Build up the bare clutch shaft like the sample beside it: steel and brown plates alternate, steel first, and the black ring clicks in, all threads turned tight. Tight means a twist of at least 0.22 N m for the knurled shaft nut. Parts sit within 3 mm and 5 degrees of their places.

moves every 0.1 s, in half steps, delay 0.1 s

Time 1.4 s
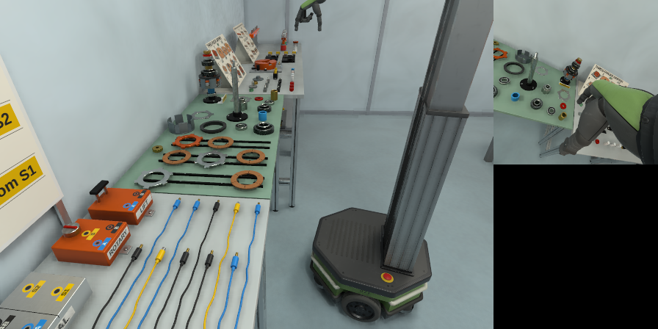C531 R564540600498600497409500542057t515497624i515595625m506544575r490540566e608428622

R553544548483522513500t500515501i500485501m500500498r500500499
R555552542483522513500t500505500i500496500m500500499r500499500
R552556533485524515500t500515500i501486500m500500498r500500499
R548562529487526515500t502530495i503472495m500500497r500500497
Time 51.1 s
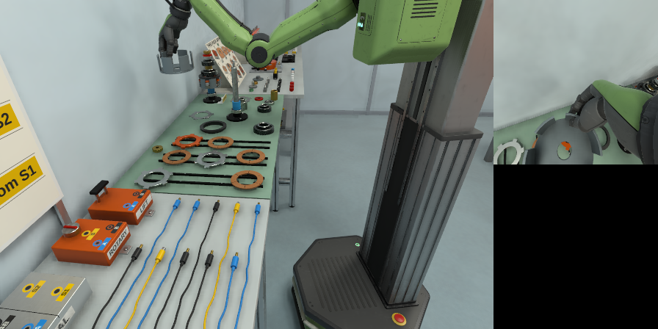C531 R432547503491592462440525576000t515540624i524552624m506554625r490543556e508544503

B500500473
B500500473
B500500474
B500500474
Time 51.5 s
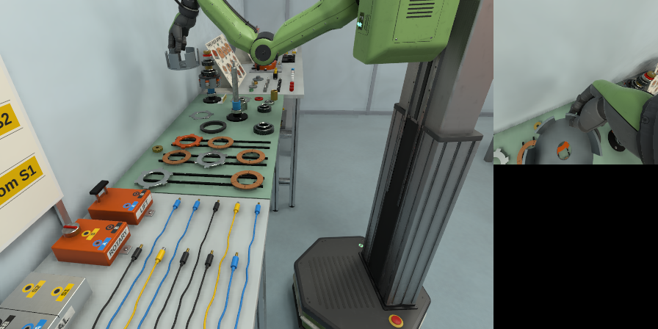C531 R436547516488592463446525580000t515540624i524552624m506554625r490543556e512544510

B500500474
B500500473
B500500473
B500500474
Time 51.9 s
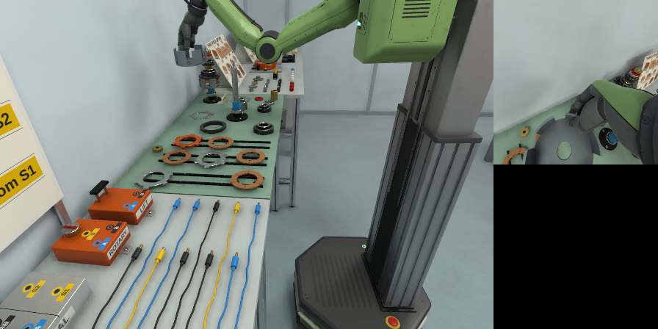C531 R442547529486592464452525584000t515540624i524552624m506554625r490543556e517544517

B500500474
B500500474
B500500474
B500500475
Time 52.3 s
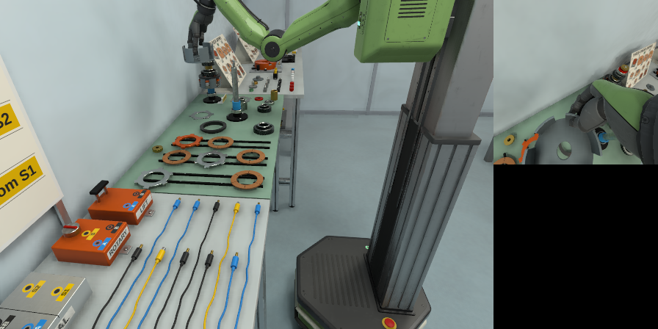C531 R448547541483592465459525588000t515540624i524552624m506554625r490543556e522544523

B500500476
B500500476
B500500476
B500500476
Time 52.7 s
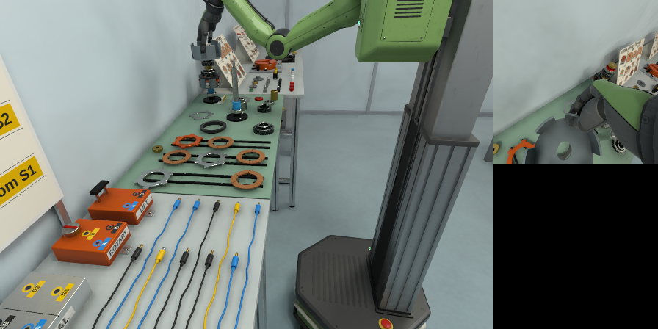C531 R455547551481592466465525590000t515540624i524552625m506554625r490543556e527544529

Rt510529486m499481488 B500500477
B500500478
B500500480
B500500480
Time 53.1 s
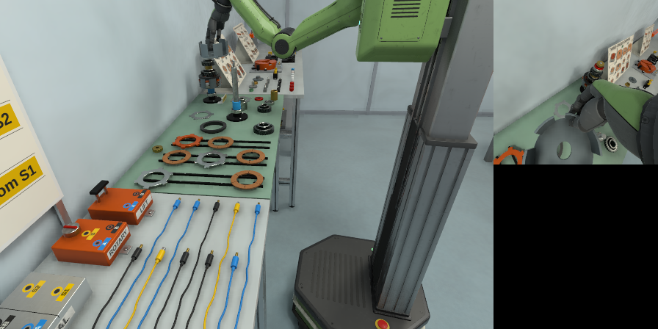C531 R461547561478592468471525592000t516540624i524552625m506555625r490543556e533544534

B500500480
B500500481
R498494494 B500500483
B500500484
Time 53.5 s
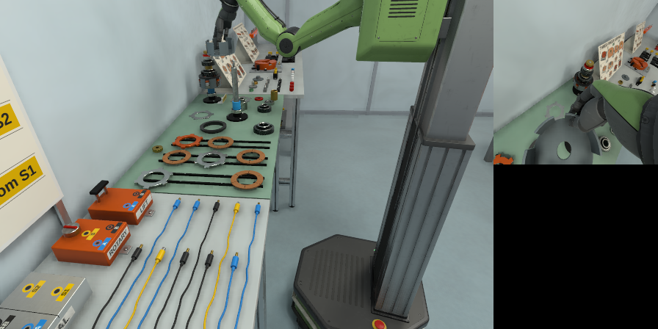C531 R467547568477592469476525594000t516540624i524552625m506555625r490543556e537544537

B500500484
B500500485
B500500486
B500500487
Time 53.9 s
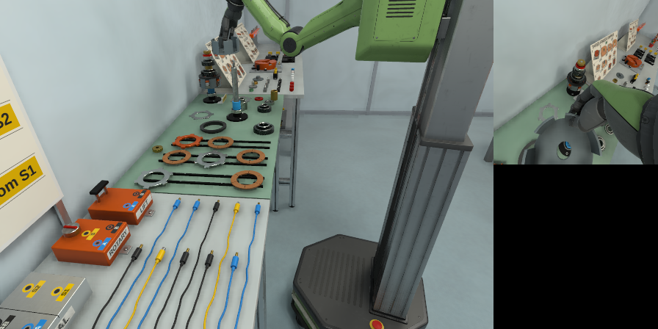C531 R472547573475592470480525595000t516540624i524552625m506555625r490543556e541544540

B500500488
B500500489
B500500491
B500500492
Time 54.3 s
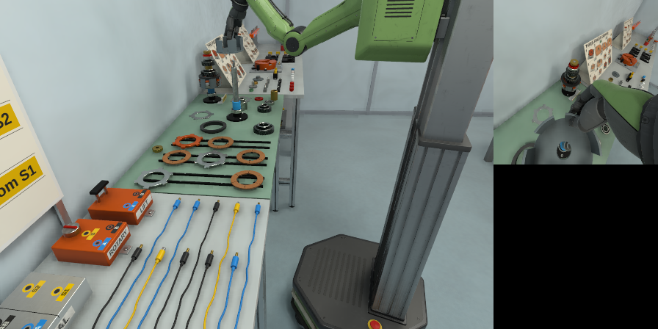C531 R477547578474592471483526595000t516540624i524552625m506555625r490543556e545544542

B500500493
B500500494
B500500495
B500500496
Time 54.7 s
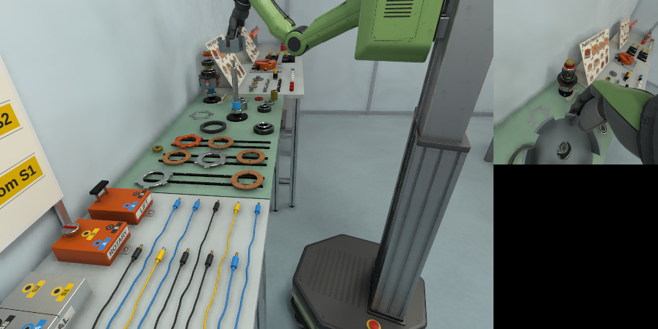C531 R480547581474592471485526596000t516540624i524552625m506555625r490543556e547544543

hold
hold
hold
R500508498
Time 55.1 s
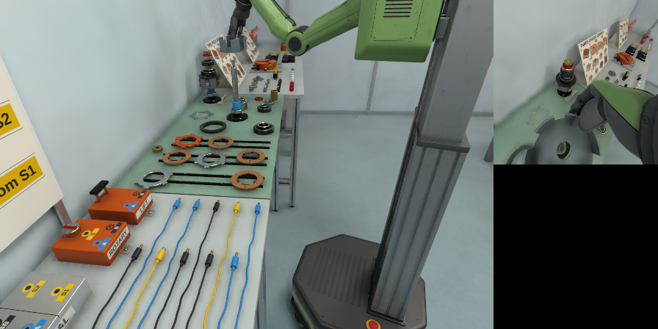C531 R481547581474592472486526596000t516540624i524552625m506555625r490543556e547544544

R498522498
R496528496
R494522494
R496510494
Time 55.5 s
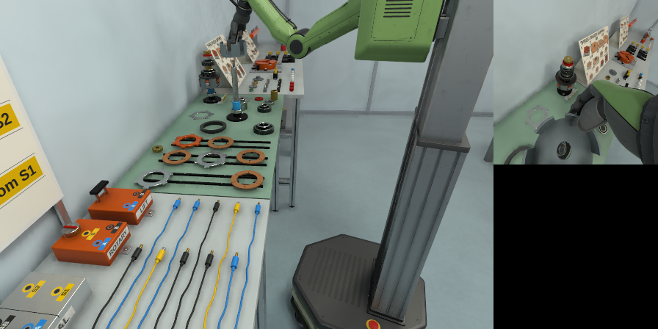C531 R480552582474592472486525596000t516540624i524552625m506555625r490543556e548546543

hold
R498494496t508529486m498480487
hold
hold
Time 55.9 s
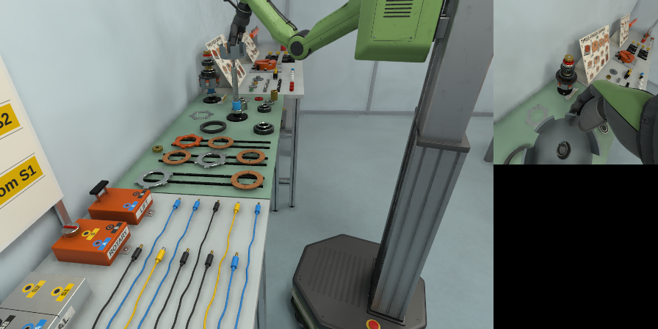C531 R480554581474592472486525596000t516540624i524552625m506554625r490543556e549548543

hold
R496494494
R497492492
hold
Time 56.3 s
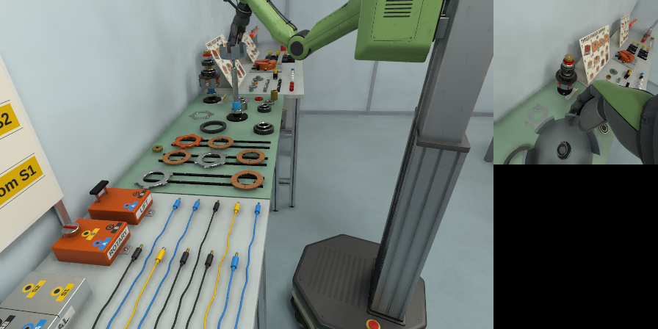C531 R480554581474592472486525596000t516540624i524552625m507555625r490543556e549548543

R496492494
hold
hold
R500506496496504500500
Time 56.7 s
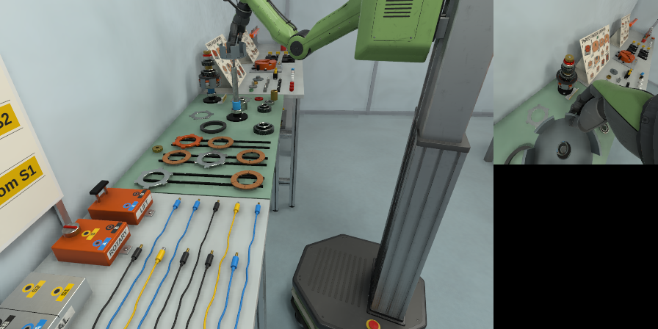C531 R480553581474592472486525596000t516540624i524552625m507554625r490543556e549548543

R502516496494508500500
R504526496492508499500
R502526496494508500500
R500524496
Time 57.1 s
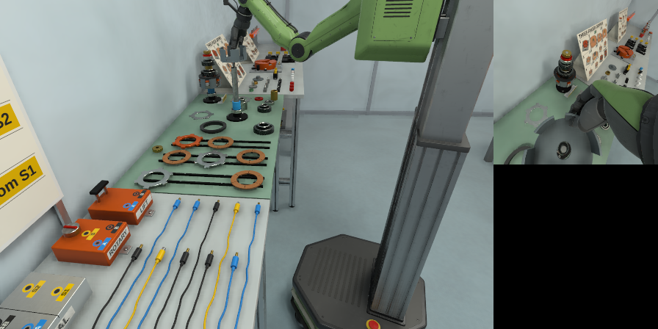C531 R481558581473592471491528596000t516540624i524552625m507555625r490543556e550549542

R500518496
R498510494
hold
hold
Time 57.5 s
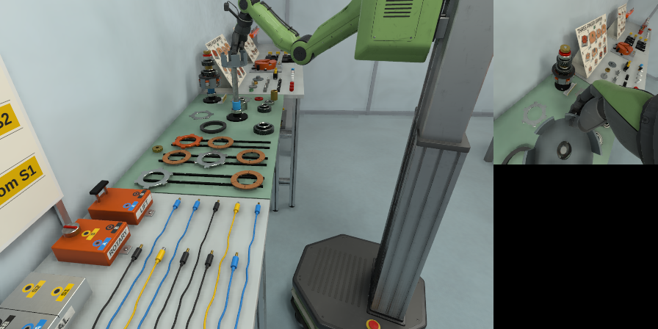C531 R481562581472592471492528596000t516540624i524552624m507555625r490543556e552552542

hold
hold
hold
hold
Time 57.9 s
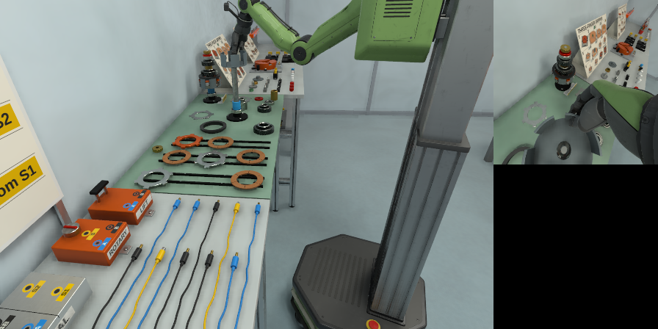C531 R481562581472592471492528596000t516540624i524552625m507555625r490543556e552552542

hold
R496500494
R496506496
R496510496498498500500
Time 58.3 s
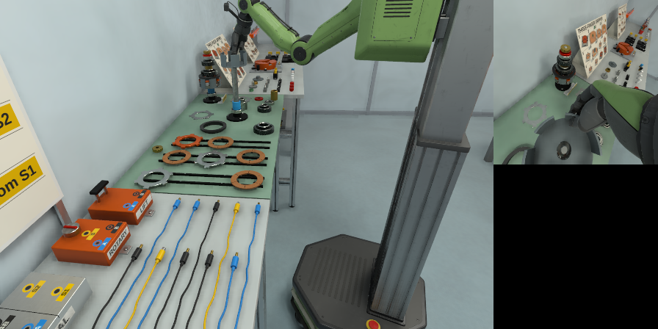C531 R481562581472591471492528596000t516540624i524552625m507555625r490543556e552552541

R496510496
R498510494
R498508494
hold
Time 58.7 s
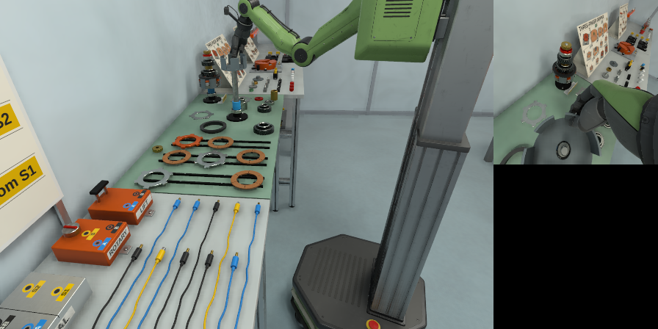C531 R481566581473592471491528596000t516540624i524552625m507555625r490543556e552553541

hold
hold
R496510496
R496528496
R498548494
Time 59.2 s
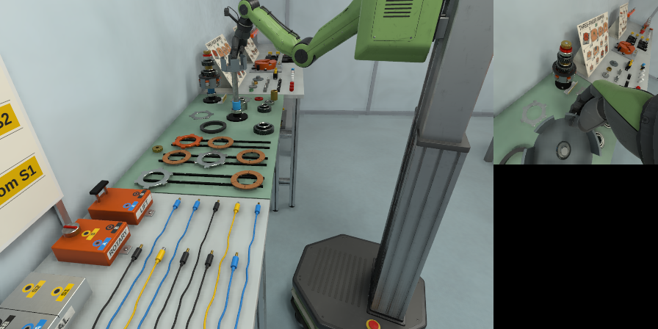C531 R481567581472592471491528596000t516540624i524552625m507554625r490543556e553554541

R498558494
R496566494
R496568496
R496568496
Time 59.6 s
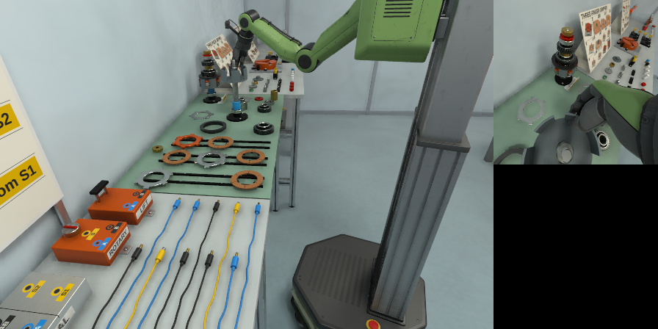C531 R481578581473592471491528596000t516540624i524552625m507555625r490543556e556559538

R496566496498498502500
R496558494i498494497m498479486
R498548494
R496532496498498500500
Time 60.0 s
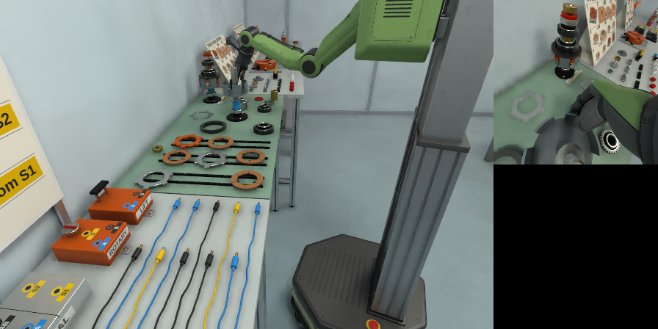C531 R481593581473592471491528596000t516540624i524552625m507555625r490543556e559563536

R496524494
R496518494
R496518494500498502500t506522490i498495498m499484490
Rt502508497i499498499m500494497
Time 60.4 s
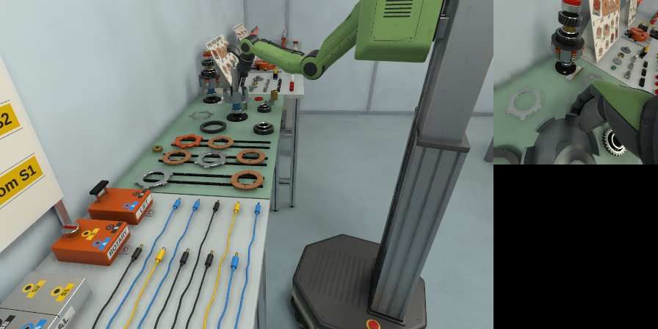C531 R481601581473592470490528595000t516540624i524553624m506554625r490543556e560565535

R496502494498500500500t500499500i500501500m500501500
Rt500498500i501502500m500502500
Rt501497500i501503500m500503500
Rt501496500i500504500m500504500
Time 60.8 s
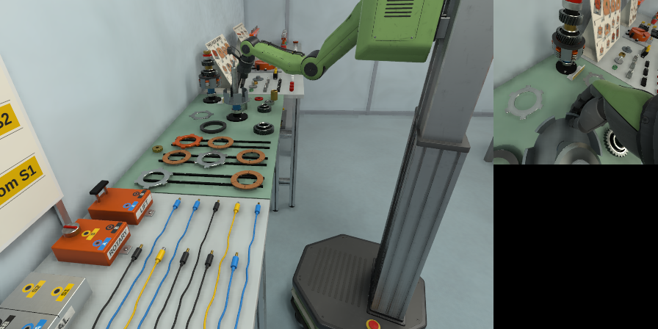C531 R480602581472591471489527596001t515539624i524554624m506556625r490543556e560565535

Rt500490500i500511500m500510500r500498504
Ri500509501m500510500r500497506
Rm500506500r500497507
Rm500501500r500499505
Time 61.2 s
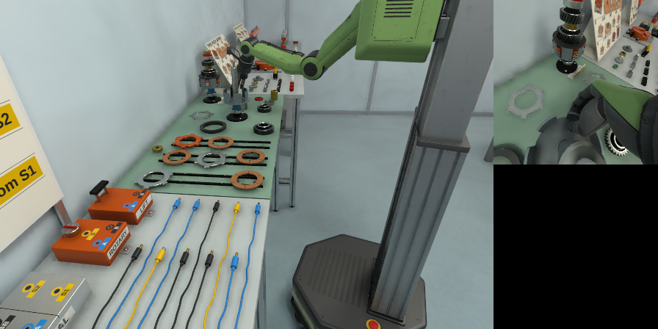C531 R480602580473591470489528595019t515531624i524563625m506565625r490542559e560565535

Rm500498500r500500504
hold
Rr500500502
hold
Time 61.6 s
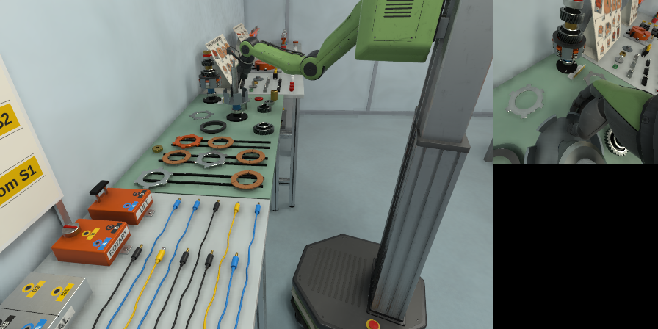C531 R480602580473591470489528595022t515528624i524565625m506566625r490540565e560565535

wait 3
R502500502
R504502504
hold
R502500502500500500500
hold
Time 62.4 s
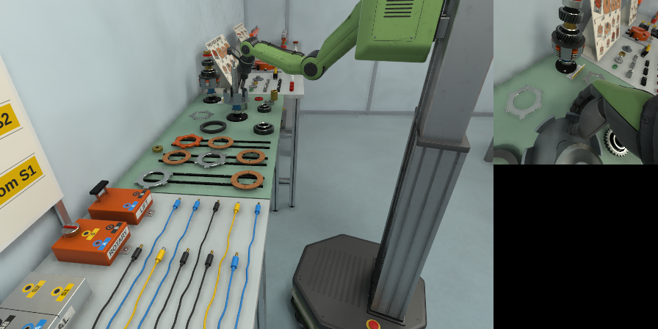C531 R481602581473592470489528595022t515528624i524565625m506565625r490540566e560565535

hold
R500482498
R500460498
R498438500500502500500
R498428504
